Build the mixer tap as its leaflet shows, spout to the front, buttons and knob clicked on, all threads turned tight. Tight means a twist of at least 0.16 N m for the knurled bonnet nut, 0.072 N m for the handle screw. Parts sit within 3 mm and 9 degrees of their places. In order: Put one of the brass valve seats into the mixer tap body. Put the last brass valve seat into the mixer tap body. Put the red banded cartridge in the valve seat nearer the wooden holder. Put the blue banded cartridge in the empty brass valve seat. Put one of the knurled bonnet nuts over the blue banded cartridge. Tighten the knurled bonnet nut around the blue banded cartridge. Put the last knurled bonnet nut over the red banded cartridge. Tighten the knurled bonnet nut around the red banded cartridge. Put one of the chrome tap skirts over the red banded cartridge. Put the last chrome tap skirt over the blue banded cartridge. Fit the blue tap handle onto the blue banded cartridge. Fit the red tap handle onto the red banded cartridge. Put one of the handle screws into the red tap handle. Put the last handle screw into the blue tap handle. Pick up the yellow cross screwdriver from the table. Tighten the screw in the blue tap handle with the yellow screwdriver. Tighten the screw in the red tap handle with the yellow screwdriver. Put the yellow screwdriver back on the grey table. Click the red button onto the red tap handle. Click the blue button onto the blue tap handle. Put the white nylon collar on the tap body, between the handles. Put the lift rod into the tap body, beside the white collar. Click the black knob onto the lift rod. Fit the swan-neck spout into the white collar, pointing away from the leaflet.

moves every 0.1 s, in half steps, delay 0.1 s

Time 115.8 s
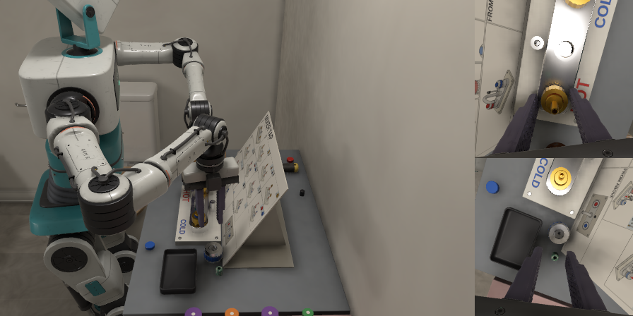C533 R484678447500600500596500529036e445612383 L473699514500600500409500458048e456613585

L500500500500388500500
L500500500502388500500
L500502500500388502500
L500500500500388500500
L500500500500386500500
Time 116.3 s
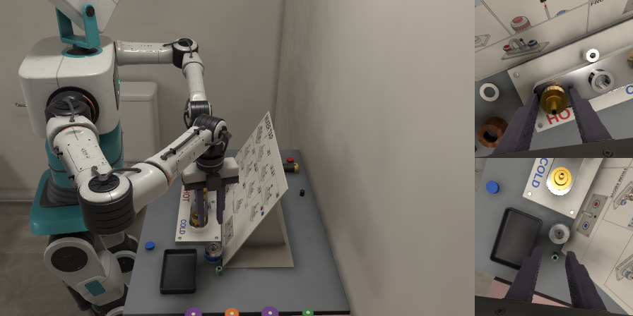C533 R484678447500600500596500529036e445612383 L473700514500600500491500400048e456613585

L498500498500386500500e500500500
L500500500500388502500
L500500500500388502500
L500500500500388500500
L500500500500388500500
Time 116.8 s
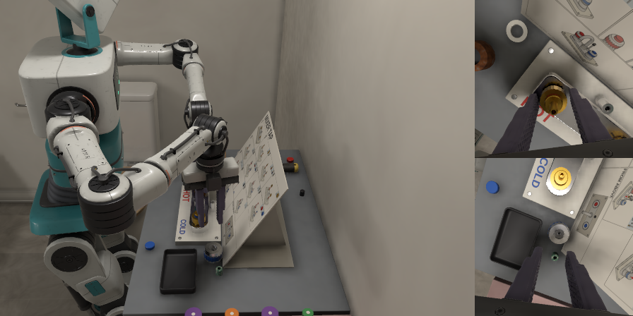C533 R484678447500600500596500529036e445612383 L473700514500600500583500444048e456614585

L500500500500386500500e500500500
L500500500502386500500
L500500500502388500500
L500500500500388500500
L500500500500388500500
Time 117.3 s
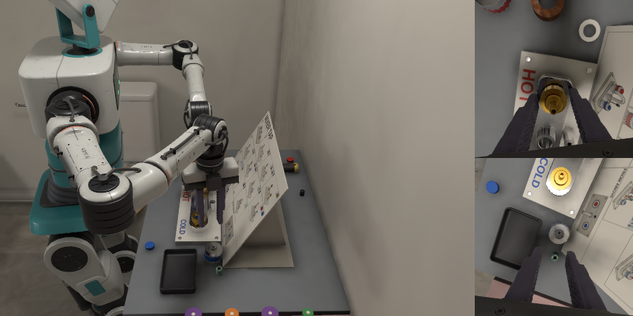C533 R484678447500600500596500529036e445612383 L473700514500600500589500545048e456615585

L500500500500388500500
L500500500500388500500
L500500500500388500500e500502500
L500500500500386500500
L500500500502386500500
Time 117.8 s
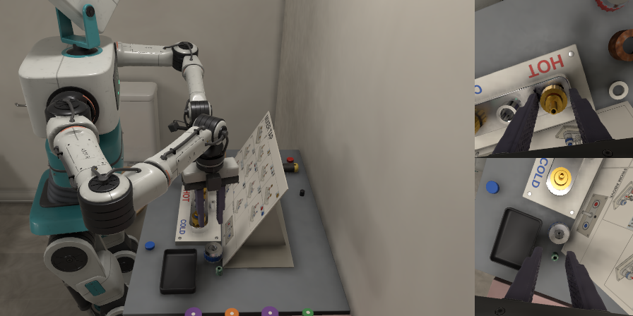C533 R484678447500600500596500529036e445612383 L473700514500600500504500600048e455616586

L500500500502388500500
L500500500500396500485
L500500500500434500500
hold
hold
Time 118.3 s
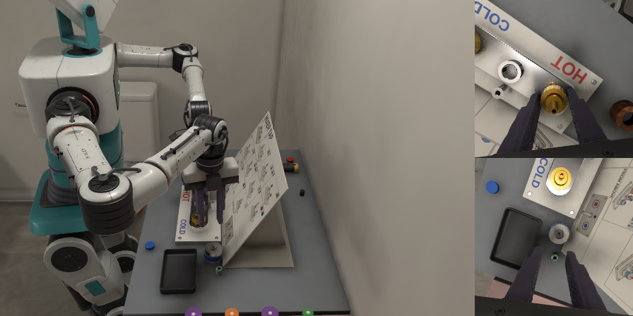C533 R484678447500600500596500529036e445612383 L473699514500600500429500571038e455618586

L500500500500508500500
L500500500500546500500
L500500500500590500493
L500500500500610500500e502488496
L500500500500612500504
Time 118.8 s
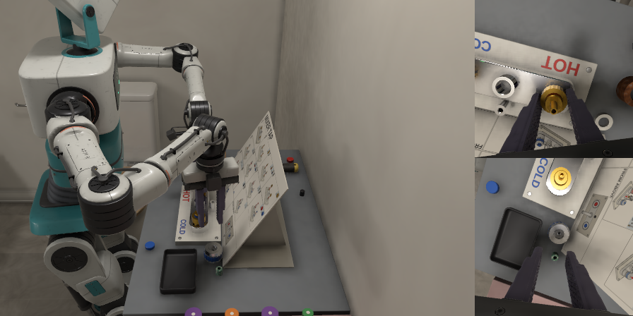C533 R484678447500600500596500529036e445612383 L473700514500600500467500595038e455617586

L500500500498612500500
R500500500 L500500500498614500500
L500500500498614500500
L500500500498612500500
L500500500498612500500
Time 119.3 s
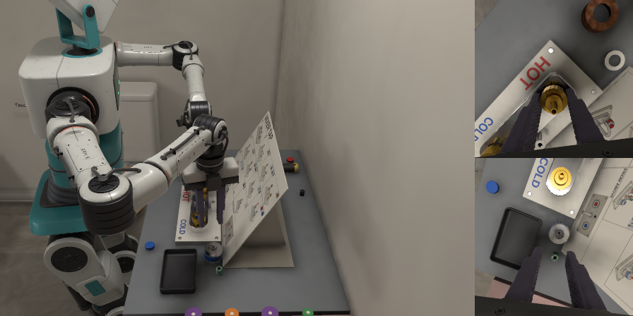C533 R484678447500600500596500529036e445612383 L473700514500600500567499574038e456615585

L500500500498612500500
L500500500500614500500
L500500500500614500500
L502500500500612500500
L502500500500612500500
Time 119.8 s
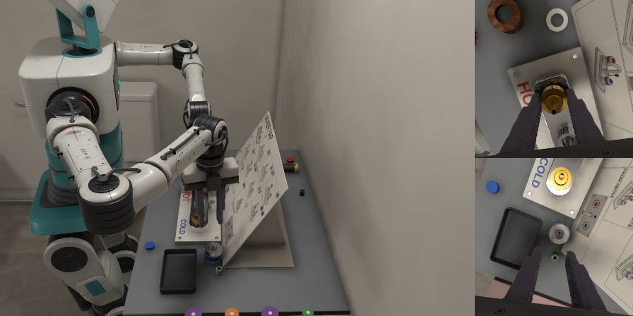C533 R484678447500600500596500529036e445612383 L472700514500600500597500478038e456615585

L502500500500612500500
L502500500500614500500
L502500500500614500500
L502500500500612500500
L502500500498612500500
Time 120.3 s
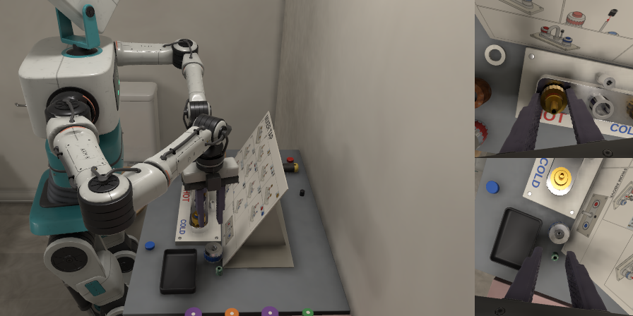C533 R484678447500600500596500529036e445612383 L472700514500600500528500404038e456614585

L502500500498614500500e500494500
L502500500500614500500
L502500500498612500500
L502500500498612500500
L502500500498606500510
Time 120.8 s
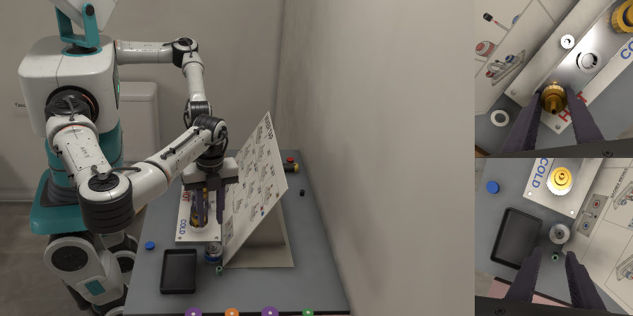C533 R484678447500600500596500529036e445611383 L472700514500600500430500429038e456613585

L502500500498566500500
hold
hold
L500500498500492500500
L498500498500454500500
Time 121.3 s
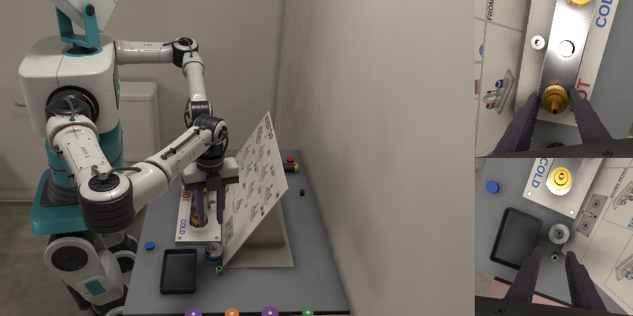C533 R484678447500600500596500529036e445611383 L473700514500600500408500461048e456612585

L498500500500410500500
L500500500500390500500
L500500500500388500500e500500500
L500500500500388502500
L498500500500388502500
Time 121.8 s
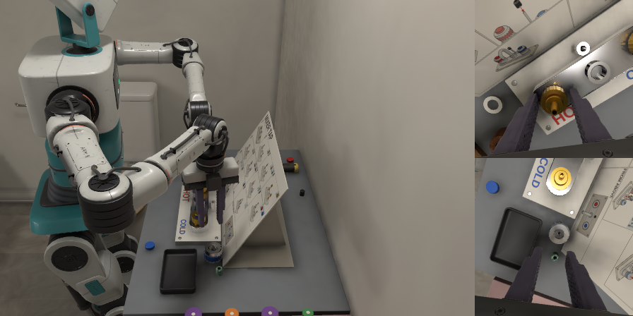C533 R484678447500600500596500529036e445611383 L473700514500600500470500405048e456613585

L500502500500386500500
L500502500502388500500
L500500500500388500500e500500500
L500498500500388500500
L500500502500388500500
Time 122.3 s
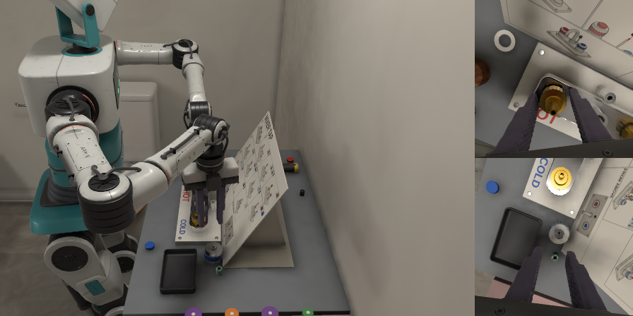C533 R484678447500600500596500529036e445611383 L473700514500600500569500427048e456614585

L500500500500386500500
L500500500500386500500e500498502
L500500500500388500500
L500500498500388500500
L500500500500388502500
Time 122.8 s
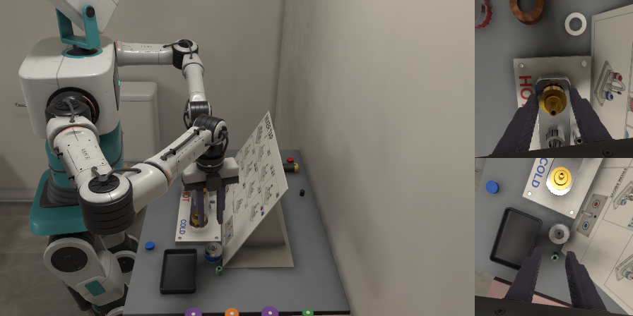C533 R484678447500600500596500529036e445612383 L473700514500600500597500525048e456614585

L500500500500388502500
L500500500500386500500
L500500500502386500500
L500500500502388500500
L500500500502388500500
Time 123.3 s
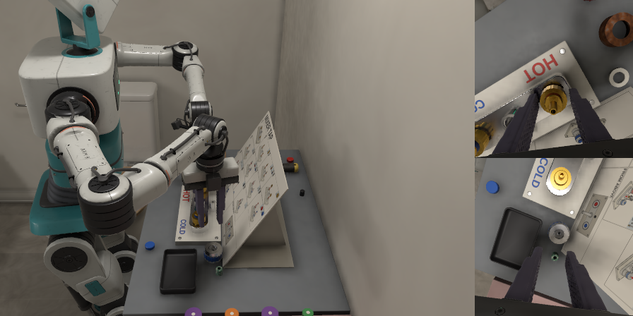C533 R484678447500600500596500529036e445612383 L473700514500600500525500597048e455616586

L500500500500388500500
L500500500500388500500
L500500500500396500485e500500500
L500500500502434500500
L500500500502476500500
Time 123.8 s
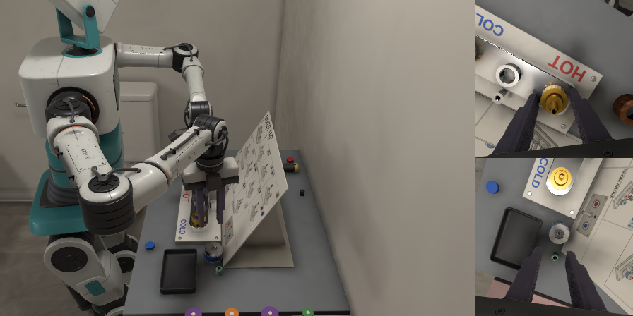C533 R484678447500600500596500529036e445612383 L473700514500600500433500574048e455618586

L500500500500496500500
hold
hold
hold
L500500500500500500493
L500500500500500500504
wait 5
L500500500498548500500
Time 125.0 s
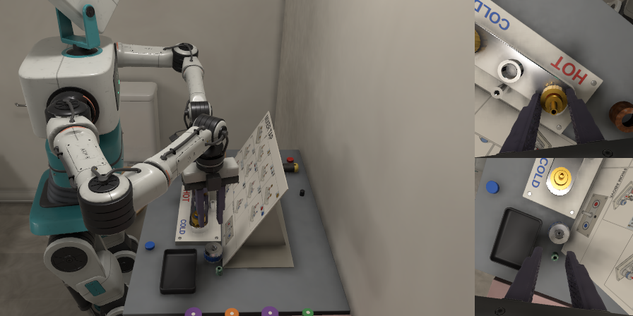C533 R484678447500600500596500529036e445612383 L473700514500600500429500571038e455617586

L500500500498596500500
L500500500498612500500
L500500500498614498500
L500500500498614498500
L500500500498614500500
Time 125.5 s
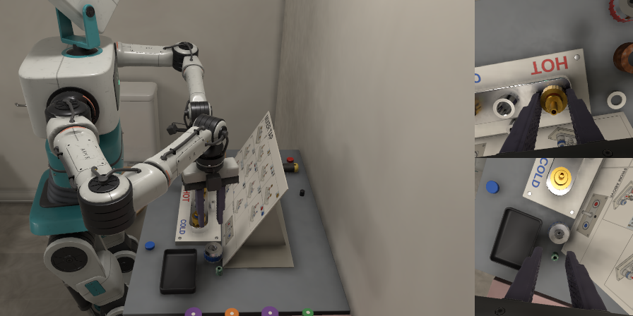C533 R484678447500600500596500529036e445612383 L473700514500600501510499599038e456616585

L500500500498614500500
L500500500498614500500
L500500500498612500500
L500500500498612500500
L500500500500614502500
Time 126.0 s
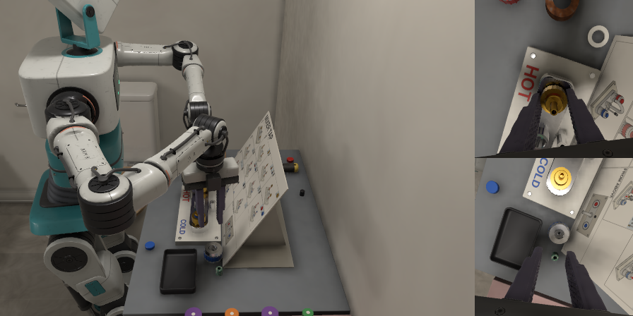C533 R484678447500600500596500529036e445612383 L473700514501600500592499539038e456615585

L500500500500614502490
L502500500498614500500
L502500500498614500500
L502500500500614500500
L502500500500614500500
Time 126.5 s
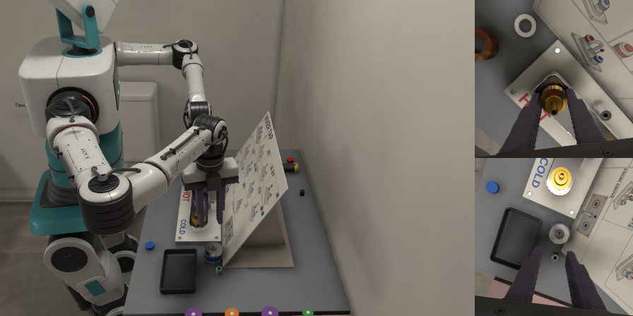C533 R484678447500600500596500529036e445612383 L472700514500600500578500438038e456615585

L502500500500614500500e500492500
L502500500500612500500
L502500500500612500500
L502500500498614500500
L502500500498616500500
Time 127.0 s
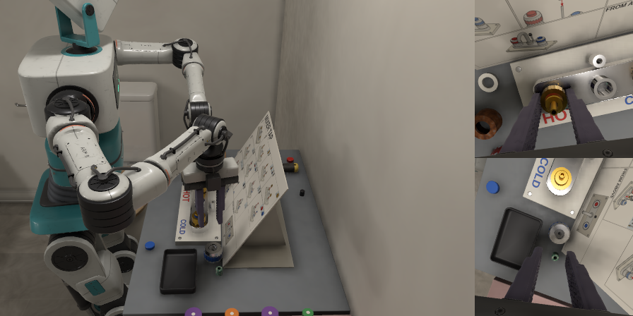C533 R484678447500600500596500529036e445611383 L472700514500600500484500401038e456613585

L500500500500610498500
L500500500500570498500
hold
hold
hold
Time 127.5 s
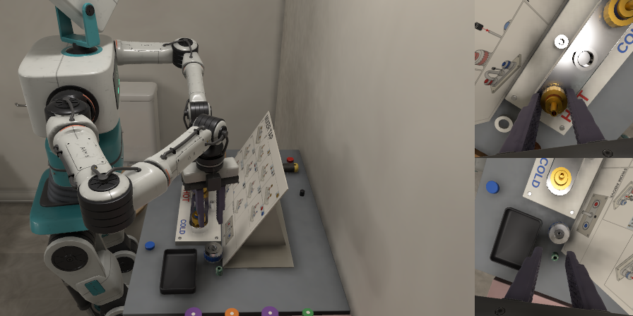C533 R484678447500600500596500529036e445611383 L473700514501600500430500429039e456613585

L500500502500502502510
hold
L500500502500502500500
hold
hold
hold
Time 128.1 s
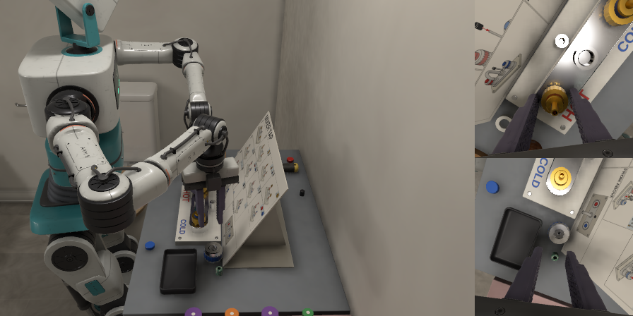C533 R484678447500600500596500529036e445611383 L473700514500600500429500429049e456613585

L498488498
L498466500
L502442502500498500500
L504426508500494500500
L510428520500488500500
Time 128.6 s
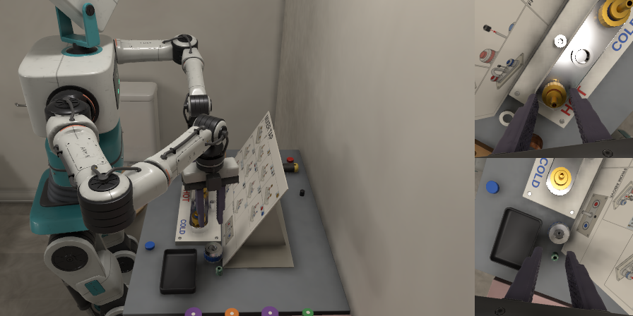C533 R484678447500600500596500529036e445611383 L473693514500600500429500429049e456609586

L520442536500480502500
L532460556500476502522
L542476574500472500500
L548486584502470500500
L550494588502472500500e476494550
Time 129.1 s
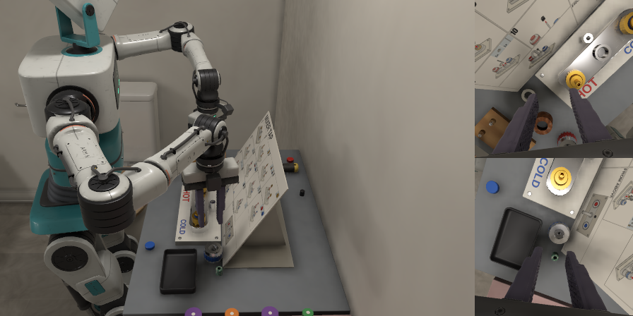C533 R484678447500600500596500529036e445611383 L479679526500600499444500417049e452602596

L550500590500474500500e476496546
L550504590500474500500
L550508588500474500500
L548512588502474500500
L548516588502474500500
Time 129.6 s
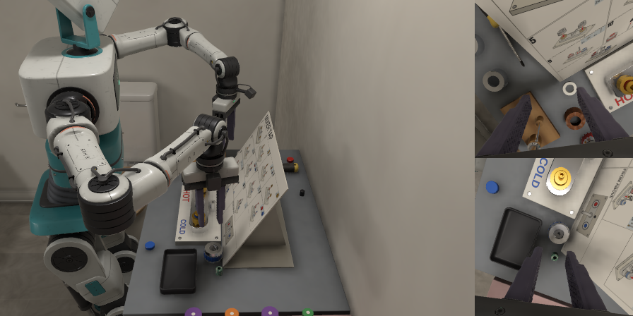C533 R484678447500600500596500529036e445612383 L493679551500600499467499406071e446602609

L548520586500472500500
L548528582500472500500
L544540576502472500500
L534552560502474498500
L520562536502480498500
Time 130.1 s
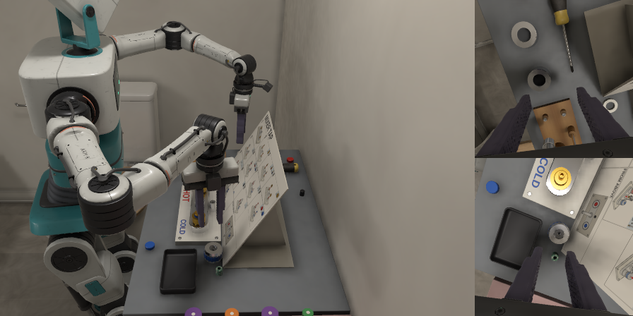C533 R484678447500600500596500529036e445612383 L506686573499600499493499400071e443607613

L510560518502488498500
L504550506
L502532502500498498500
hold
hold
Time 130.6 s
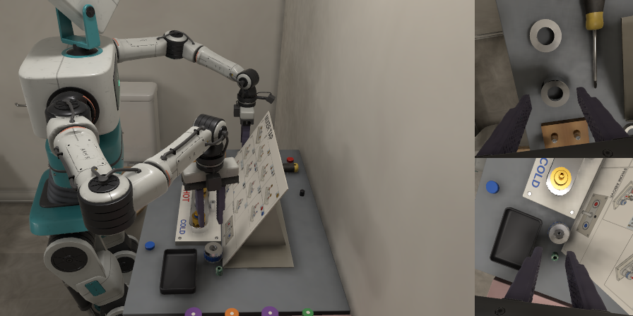C533 R484678447500600500596500529036e445612383 L509700579500600500503500400071e444615612

hold
hold
L498522498
L496544496
L496548498
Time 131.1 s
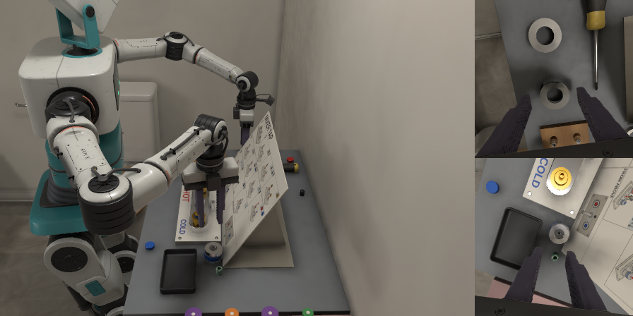C533 R484678447500600500596500529036e445612383 L509703578500600500504500400071e444615612

L500536500
L500520500
hold
hold
L500498500500500500474
hold
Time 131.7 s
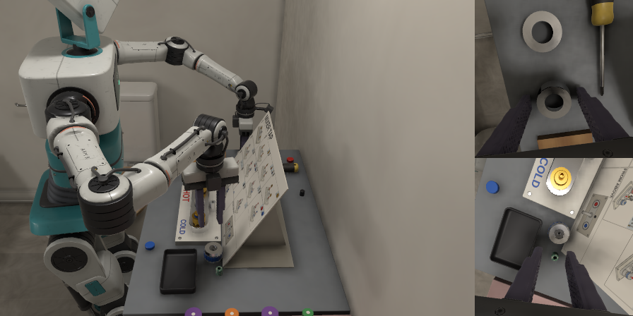C533 R484678447500600500596500529036e445612383 L508710578500600500503500400071e444620611

L500500500
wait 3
L500500500500500500494
hold
hold
L492488506
L484476510e492480518
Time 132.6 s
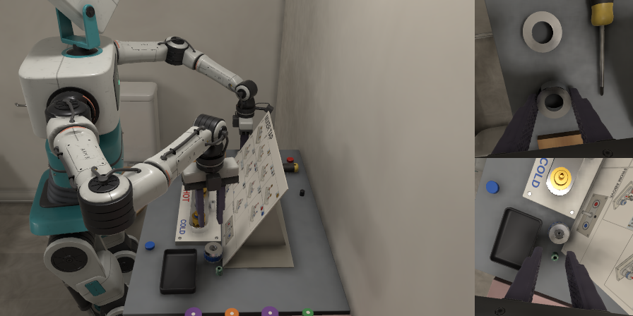C533 R484678447500600500596500529036e445612383 L509709578500600500503500400049e444620611

L474468502e486472524
L460464486
L450458458
L448454432500500502500
L450454416
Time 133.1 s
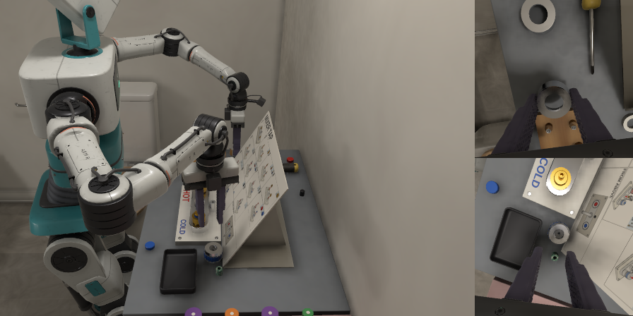C533 R484678447500600500596500529036e445612383 L500701575501600500503500400049e440613617

L452456408
L454458406
L456462406
L458466404
L460468402
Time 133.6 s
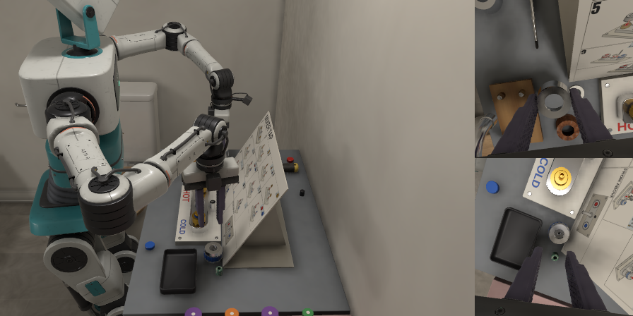C533 R484678447500600500596500529036e445612383 L487689551500600500504500400049e444607611

L462470400e532480438
L462474400e530480434
L464482404e528486430
L468490412
L478504434
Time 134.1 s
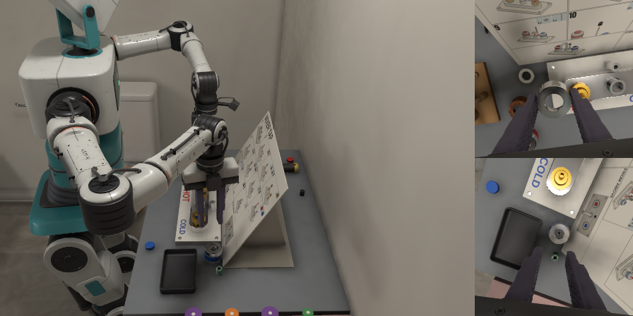C533 R484678447500600500596500529036e445612383 L476682524500600501504501400049e452602594

L486514460
L494512482
hold
hold
hold
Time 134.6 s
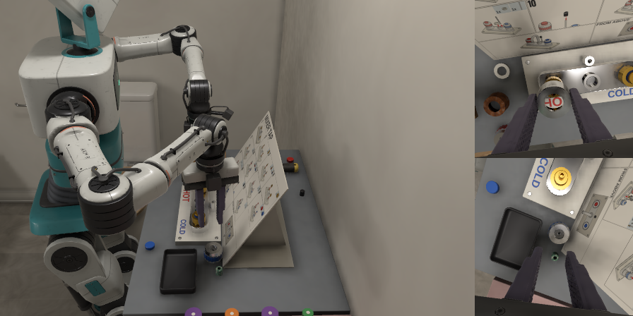C533 R484678447500600500596500529036e445612383 L473684514500600500504500400049e455603586

L500510502
L500522502
L500530500
L500532500
L500532500
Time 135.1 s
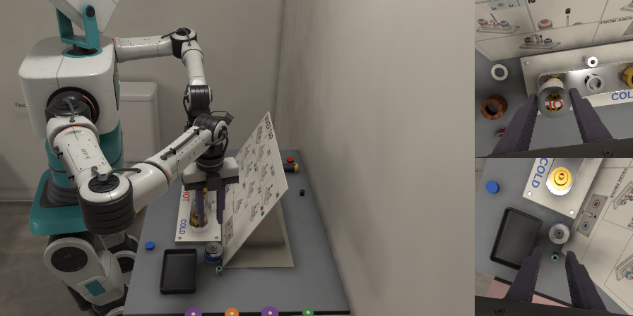C533 R484678447500600500596500529036e445612383 L473689514500600500503500400049e455605586

L500534500
L498534500
L500532500
L500528500
L500520500
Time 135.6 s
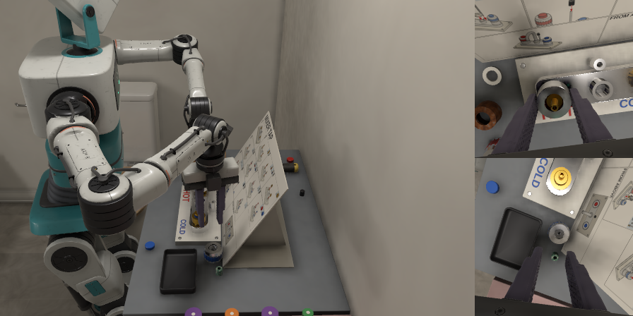C533 R484678447500600500596500529036e445612383 L473698514500600500503500400049e456610585

L500510500
hold
hold
L500500500500500500513
hold
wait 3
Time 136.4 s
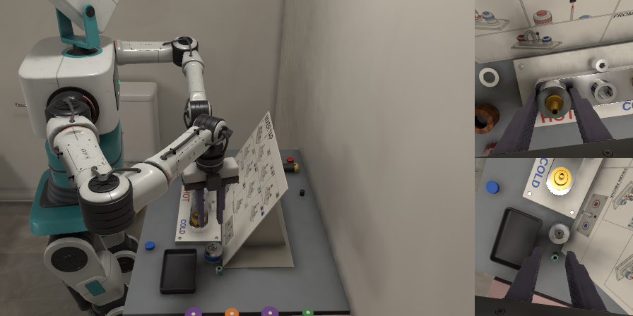C533 R484678447500600500596500529036e445612383 L473700514500600500503500400049e456612585

hold
hold
hold
L500496500
L500478500
L500456500
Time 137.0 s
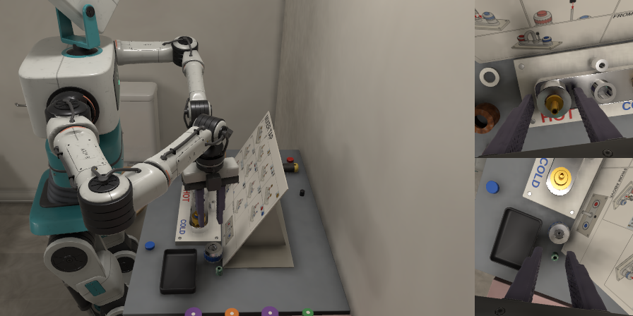C533 R484678447500600500596500529036e445612383 L473699514500600500503500400062e456612585

L506440508500500498500
L512434520502500494500
L526434540500500492500
L536438560500500490508
L544444574500500488500
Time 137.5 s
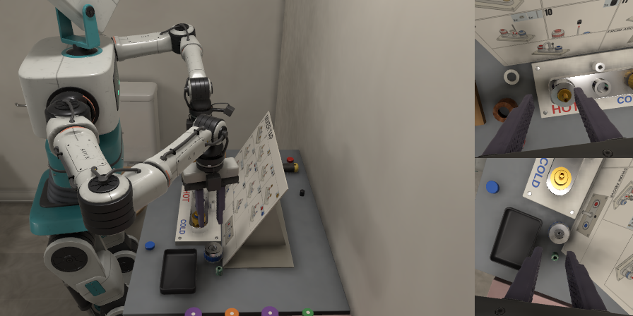C533 R484678447500600500596500529036e445612383 L477682521505600500504500400062e454603591

L546450578502500490500
L548452578502500490500
L550456580502500490500
L552460582502500490500e464480552
L554462582500500490500e466482544
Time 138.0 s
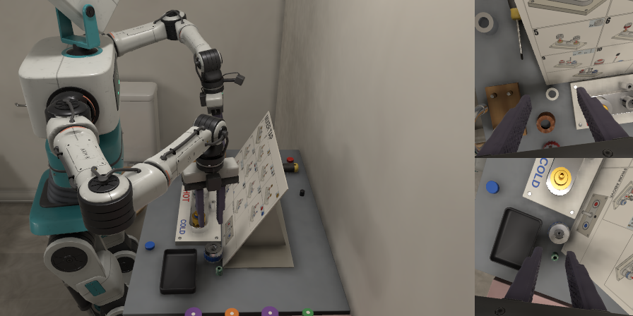C533 R484678447500600500596500529036e445612383 L490669542515599500503500400070e446596607

L554466582500500490500
L556472584502500488500
L560482584502498488500
L562494582502498488500
L564516574502500490500
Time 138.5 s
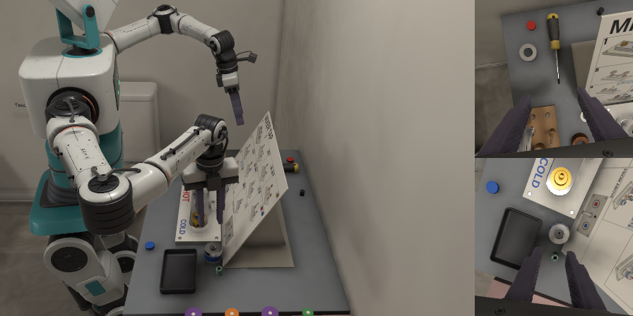C533 R484678447500600500596500529036e445612383 L505661565525597501504500400070e437594618

L562538562500500490500
L558560548500500490500
L552576532502500492500
L548588516502500494500
L542592508
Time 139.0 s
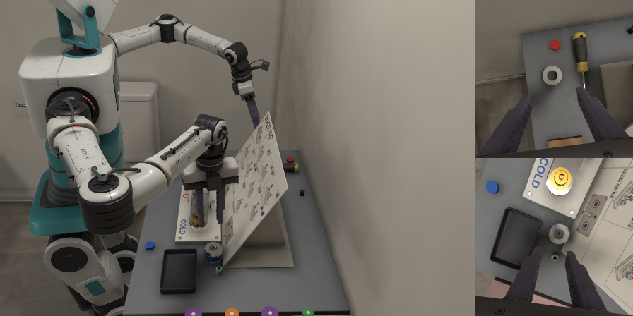C533 R484678447500600500596500529036e445612383 L521676578532595501503500400070e437603620

L536588504500500496500
L530578500
L522564498
L516546498
L508524498
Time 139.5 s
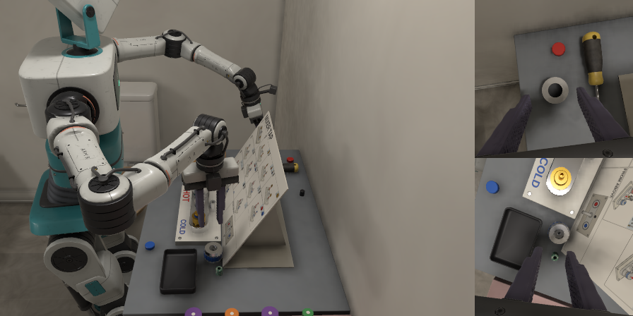C533 R484678447500600500596500529036e445612383 L529696580534594501503500400070e442614614

hold
hold
hold
L504516500
L510530498
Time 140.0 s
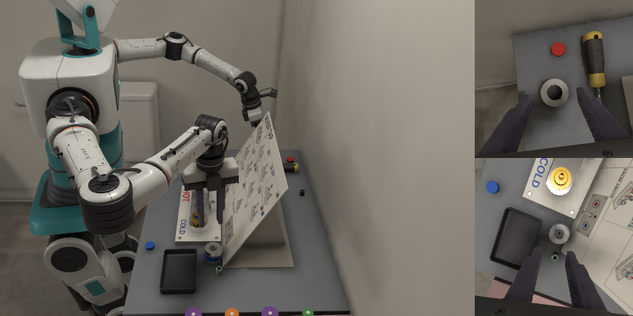C533 R484678447500600500596500529036e445612383 L530698579534594501503500400070e443616613

L512538498
L514536500
L510532500
L508522500
L504512500
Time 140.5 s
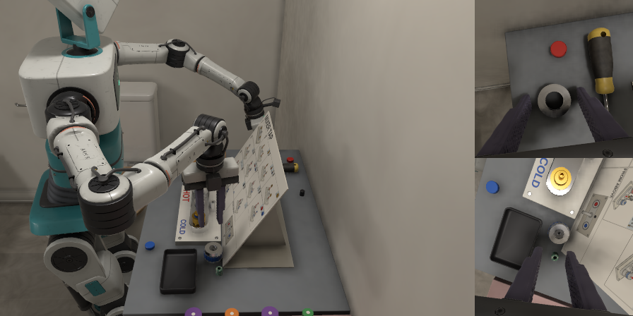C533 R484678447500600500596500529036e445612383 L533708579534594501503500400070e445621609

hold
hold
L500498500500498500475
hold
hold
hold
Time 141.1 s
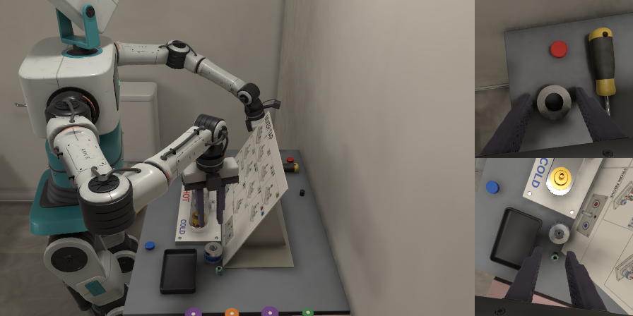C533 R484678447500600500596500529036e445612383 L534708579534594501504500400056e445622608

hold
hold
L500500500500500500494
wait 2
L494474500
L486446500e488462524
L476422498500502500500e486448530
L468412494500504500500
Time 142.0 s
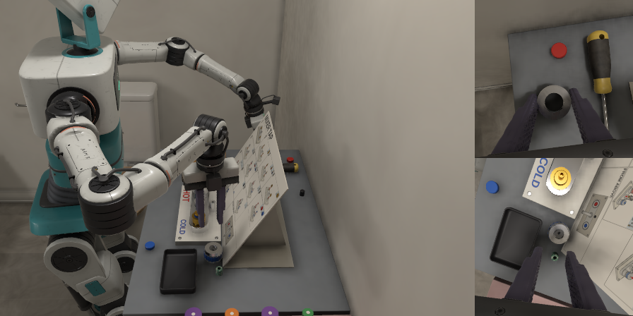C533 R484678447500600500596500529036e445612383 L532703579534594502504500400050e444618611

L462406490500504500500
L458404486500506502500
L454408474500510502500
L452414460498512502500
L448428446500516502500
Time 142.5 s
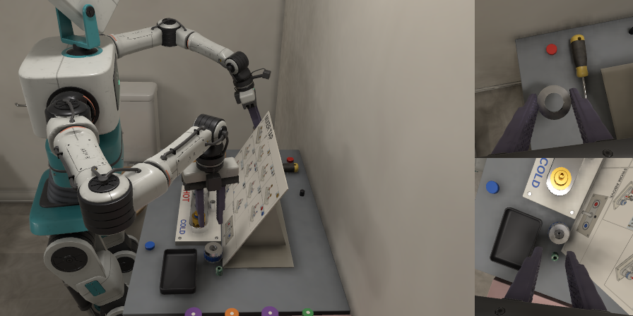C533 R484678447500600500596500529036e445612383 L522678576535594500499500400050e438604620

L446440432500518502500
L446456420500518502500
L446466412500518502500
L448478408500520500500e516474474
L450484404498520500500e520476468
